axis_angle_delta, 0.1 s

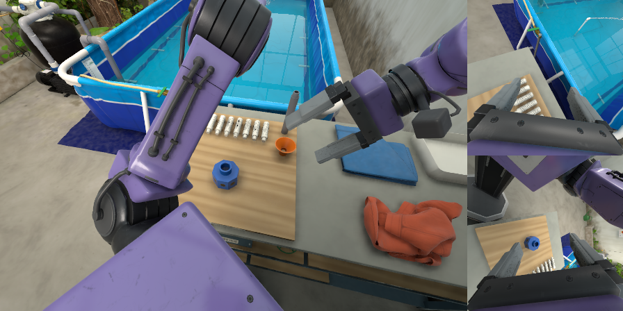R 354 131 426, -53 48 -70, -41 58 71, 94. L 556 619 338, 13 63 -77, 99 -3 14, 94. Base. Head 47 53. Camera 101 55 678, 41 44 -80, 73 -68 0

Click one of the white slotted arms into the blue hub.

right position: -0.1 3.4 -3.3; rotation: 0.85 0.47 -0.25 12.2
left position: 3.6 2.8 -3.8; rotation: -0.04 -0.90 -0.44 16.4
base: 0.0 0.0 0.0
head: -0.1 -0.1
